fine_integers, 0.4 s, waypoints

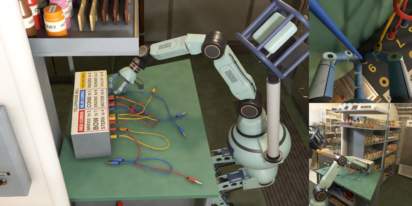R 668 -66 32, 67 40 -63, 50 38 78, 6, tips 0 -8 130, 12 11 133, -9 -2 130. Base. Camera 521 1277 1112, -4 -76 -65, -100 3 2
66782,-6579,3216,11480,22040,10096,580,0,-782,13005,1169,1066,13285,-893,-154,12958,0,0,0

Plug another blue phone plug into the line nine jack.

68323,-6455,3210,11438,21741,10178,0,0,322,12290,-617,-428,11706,570,-306,11830,11,-2,0
